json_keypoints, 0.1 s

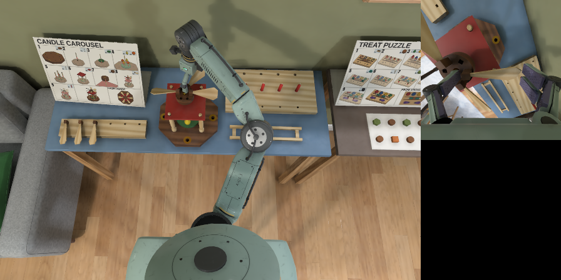R 793 79 260, 1 -1 -100, 88 -48 1, 114. Base. Camera 202 3 1236, 33 1 -94, 2 -100 0
{"arm": {"points": [792.1, 80.0, 380.2, 734.3, 111.8, 259.6, 851.7, 46.9, 260.8]}, "base": [0.0, 0.0, 0.000]}

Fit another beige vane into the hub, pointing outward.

{"arm": {"points": [792.0, 80.5, 389.2, 734.3, 112.3, 268.6, 851.7, 47.4, 269.9]}, "base": [0.0, 0.2, 0.000]}
